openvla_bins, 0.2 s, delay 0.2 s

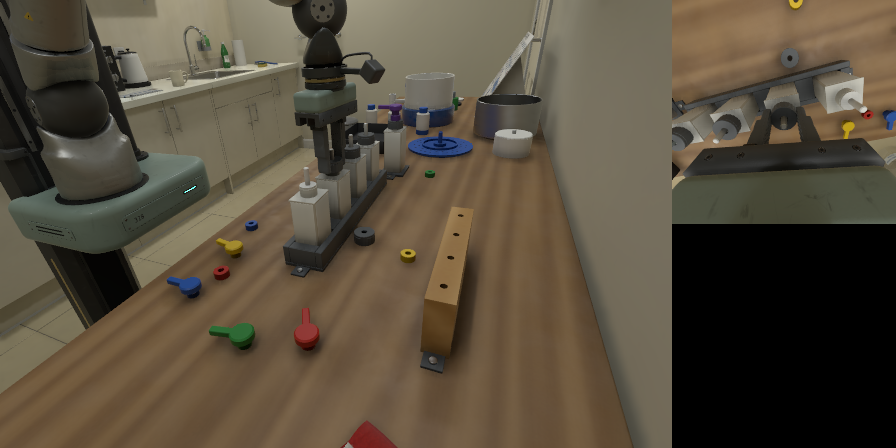R -7 -107 599, 7 87 49, -54 44 -71, 35. Base. Camera 330, -7 -87 -49

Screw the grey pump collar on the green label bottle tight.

128 128 128 134 206 171 67 128 128 128
